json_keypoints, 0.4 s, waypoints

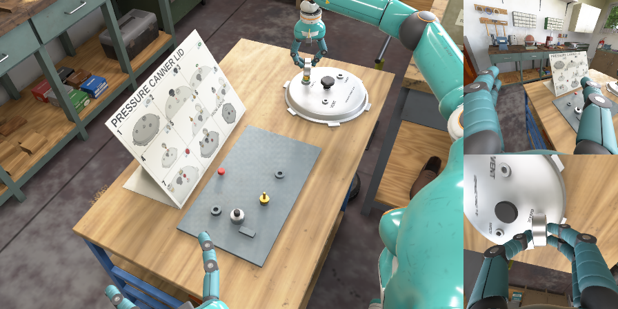R 529 -557 967, -1 -1 -100, 94 35 -1, 18, tips 0 -19 146, 12 16 146, -12 16 146. L 451 288 1182, 88 -47 -7, -47 -88 2, 126, tips 0 75 145, 12 -74 147, -12 -74 147. Base. Camera 211 446 1709, 36 -56 -75, -88 -47 -7
{"right": {"points": [530.0, -556.3, 1086.8, 510.6, -564.0, 967.0, 546.6, -550.6, 966.5], "thumb": [0.0, -19.3, 145.8], "index": [11.5, 16.2, 146.1], "middle": [-11.5, 16.2, 145.9]}, "left": {"points": [345.1, 343.9, 1191.0, 416.4, 223.1, 1184.0, 484.9, 352.0, 1180.4], "thumb": [0.0, 75.1, 145.4], "index": [11.5, -74.1, 146.5], "middle": [-11.5, -74.1, 146.5]}, "base": [0.0, 0.0, 0.000]}

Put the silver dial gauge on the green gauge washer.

{"right": {"points": [530.1, -555.4, 1105.2, 509.8, -571.3, 985.5, 547.7, -540.2, 985.0], "thumb": [0.0, -25.1, 145.1], "index": [11.5, 22.8, 146.1], "middle": [-11.5, 22.5, 145.9]}, "left": {"points": [345.2, 344.3, 1190.7, 416.4, 223.3, 1183.8, 485.1, 352.2, 1180.0]}, "base": [-0.1, 0.2, 0.000]}
